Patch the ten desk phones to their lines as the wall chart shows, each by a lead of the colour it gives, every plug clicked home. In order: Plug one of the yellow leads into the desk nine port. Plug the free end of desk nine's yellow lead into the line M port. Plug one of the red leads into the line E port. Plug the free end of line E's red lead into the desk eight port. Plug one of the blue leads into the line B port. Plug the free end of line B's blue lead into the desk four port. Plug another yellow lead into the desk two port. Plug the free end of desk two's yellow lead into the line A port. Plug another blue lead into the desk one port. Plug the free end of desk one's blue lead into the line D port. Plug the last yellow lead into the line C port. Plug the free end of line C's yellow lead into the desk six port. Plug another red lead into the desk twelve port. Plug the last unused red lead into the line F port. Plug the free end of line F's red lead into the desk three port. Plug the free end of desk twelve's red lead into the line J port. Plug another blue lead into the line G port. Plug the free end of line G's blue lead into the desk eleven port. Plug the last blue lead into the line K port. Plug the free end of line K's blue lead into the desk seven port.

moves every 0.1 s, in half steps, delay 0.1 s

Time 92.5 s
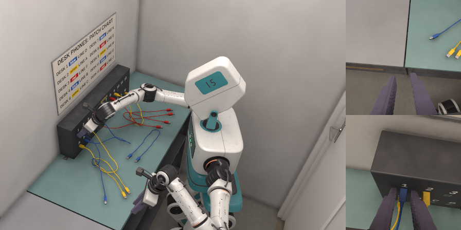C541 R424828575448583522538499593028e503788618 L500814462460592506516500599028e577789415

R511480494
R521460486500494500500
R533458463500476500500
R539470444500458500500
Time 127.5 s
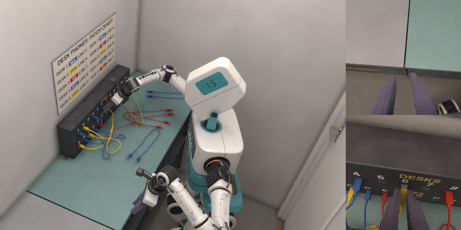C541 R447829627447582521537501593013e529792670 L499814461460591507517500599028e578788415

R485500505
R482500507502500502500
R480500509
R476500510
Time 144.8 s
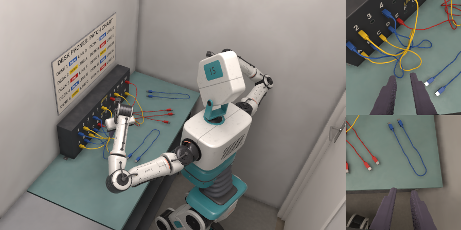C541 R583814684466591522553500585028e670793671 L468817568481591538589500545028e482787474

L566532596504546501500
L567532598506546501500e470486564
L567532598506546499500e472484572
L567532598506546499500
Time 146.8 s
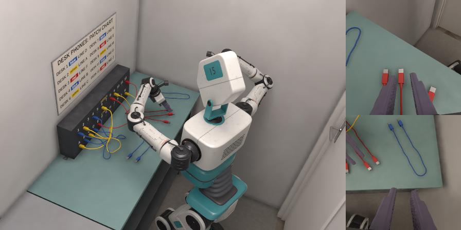C541 R583814685466591522553500585028e669793671 L540852665554582520536499407028e496800578

hold
hold
L498500500
hold
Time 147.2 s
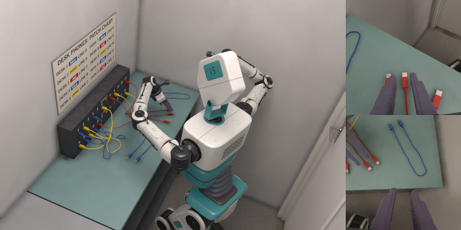C541 R583814684466591522553500585028e669793671 L540852666554582519534500406028e497800579

hold
L504518501500506500500
L508536501500510500500
L508544501500510500500
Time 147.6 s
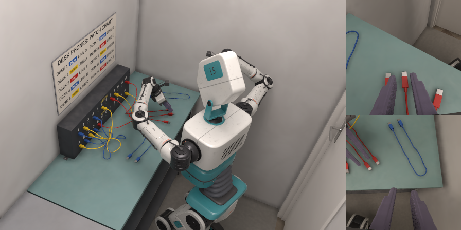C541 R583814684466591522553500585028e669793671 L541856666555582517530500405028e499802580

L504540501500506500500
L502532500
L500522500
L500510500
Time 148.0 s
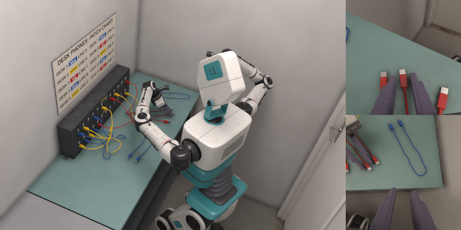C541 R583814684466591522553500585028e669793671 L542863667555582516528500404028e501806581

hold
L500500500
L500500500500500500472
hold
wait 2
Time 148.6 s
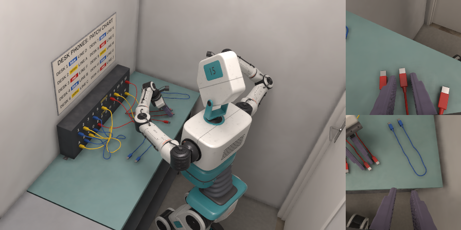C541 R583814684466591522553500585028e669793671 L542863667555582516528500404028e501806581

hold
hold
hold
hold
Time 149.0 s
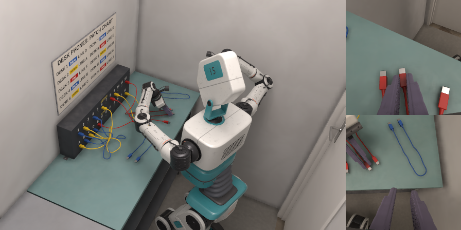C541 R583814684466591522553500585028e669793671 L542863667555582516528500404013e501806581

L498476500e494480497
L494452499500496500500
L475442491500476500500
L456444484500456500500
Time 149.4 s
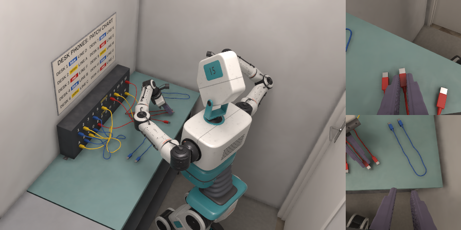C541 R583814685466591522553500585028e670793671 L541857666554582518531500405013e496801577

L439452477500442500500
L432464471500434498500e423464410
L429468468500430498500e436456409
L429468466498430498500e454450420
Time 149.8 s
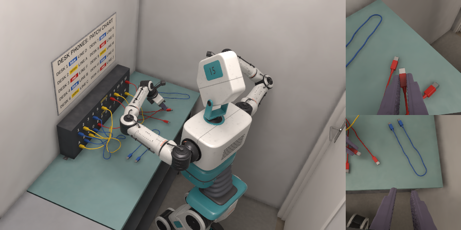C541 R583814685466591522553500585028e670793671 L527847661540582541571501429013e479793558

L429470466498430498500
L427470468498430500500
L425470466498428500500
L423470463498428500500
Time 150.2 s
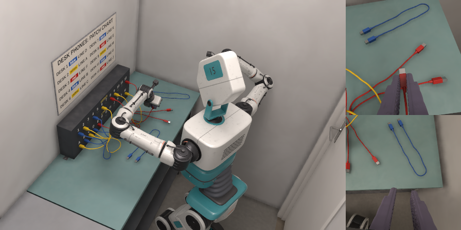C541 R583814684466591522553500585028e670793671 L511840654514582556597500476013e474782545

L424470461498428500500e501452472
L424468459498428500500e506454481
L424468459498428500500e508460489
L424470458498428500500e511464498
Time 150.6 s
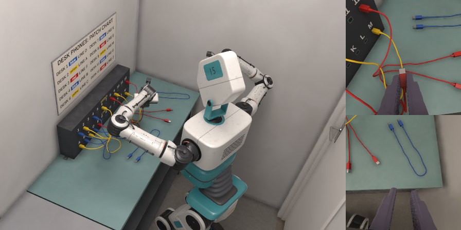C541 R583814684466591522553500585028e670793671 L494833645483582555596500530013e474773540

L427470456500428500500e513466505
L427470454500428500500e515468509
L428470452498428500500
L431478455498432500500
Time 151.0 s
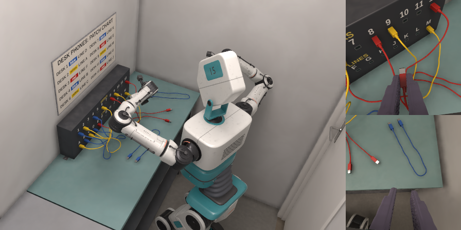C541 R583814684466591522553500585028e670793671 L477826635457582538566500575013e477766541

L440522471500450502500
L447568488500470502500
L444594506500486500500e492542521
L440596515500496500500e490546512
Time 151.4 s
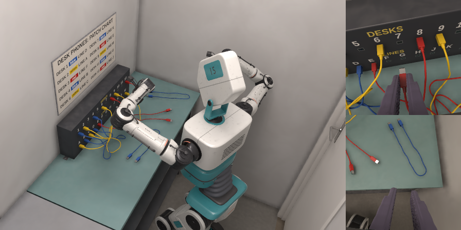C541 R583815684466591522553500585028e670793671 L464834630447582521538500593013e477771545

L444582504e486542497
L450560483
L465532471
L479514470
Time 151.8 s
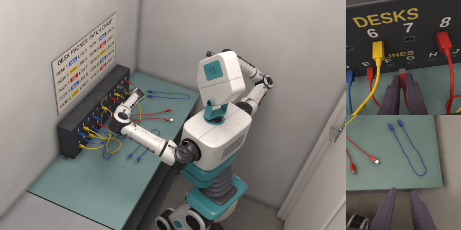C541 R583814685466591522553500585028e670793671 L452850629447582520537501593013e474778542

L491504482
hold
hold
hold
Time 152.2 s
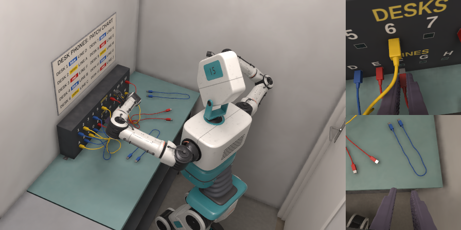C541 R583814684466591522553500585028e670793671 L451851626447582521537500593013e473779540

hold
hold
hold
hold
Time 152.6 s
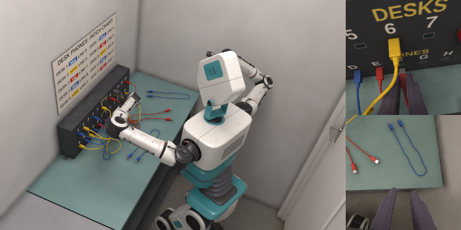C541 R583814684466591522553500585028e670793671 L451851626447582521537500593013e473779540

hold
hold
hold
L496500501
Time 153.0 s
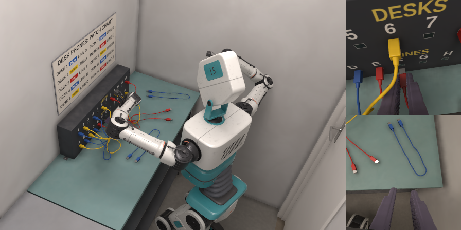C541 R583814684466591522553500585028e670793671 L451851626447582521537500593013e473779540

L494498501
L491500502
L489500504
L489500506
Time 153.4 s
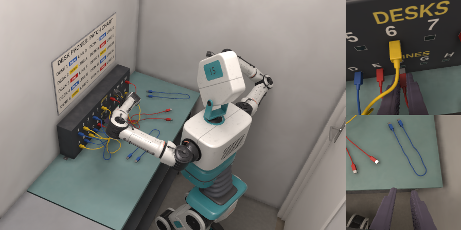C541 R583814684466591522553500585028e670793671 L449851626447582521537500593013e473779540

L489498506
L489498506
L487498506
L485498505
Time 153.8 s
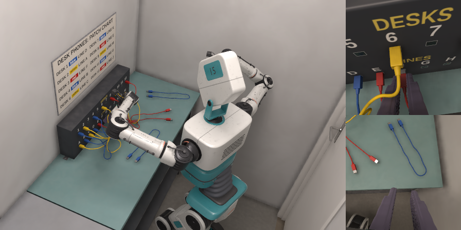C541 R583814684466591522553500585028e670793671 L447851627448583521537500593013e473780540

L485498505
L480498507
L478498508
L474498509
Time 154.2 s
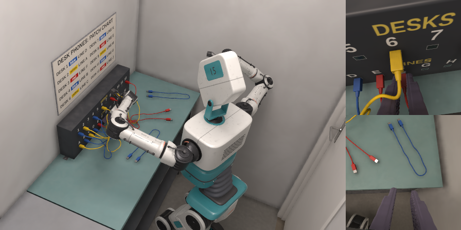C541 R583814684466591522553500585028e670793671 L447851627449583520537500593013e473780541

hold
L480498507
hold
hold
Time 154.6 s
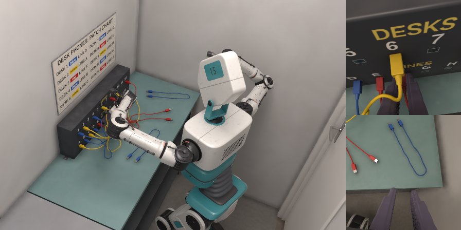C541 R583814684466591522553500585028e670793671 L446851628449583520537500593013e473780541

hold
hold
hold
L489498502501500504510
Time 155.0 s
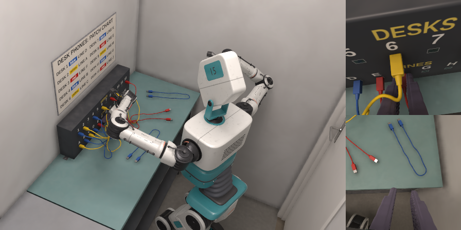C541 R583814684466591522553500585028e670793671 L446851628449583520537501593013e473780541

L498498500501500504515
L500498500
hold
hold
